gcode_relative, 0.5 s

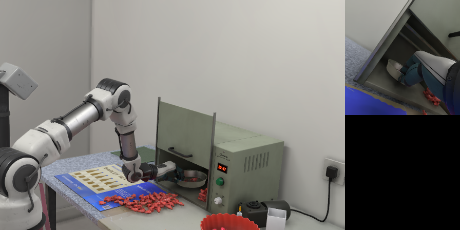R 929 312 39, 66 13 -74, 73 14 67, 0, tips 16 41 123, 22 53 126, 4 53 125, -12 59 120. Camera 288 -1230 693, 36 91 -21, 93 -35 6

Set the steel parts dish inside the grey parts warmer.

G91 G1 X-0.2 Y-0.2 Z0.5 A-0.2 B0.0 C0.0 S23.4
M100 (thumb) -3.8 -34.8 10.2
M100 (index) 1.3 29.1 5.4
M100 (middle) -0.3 19.4 4.6
M100 (ring) -0.2 13.9 1.8
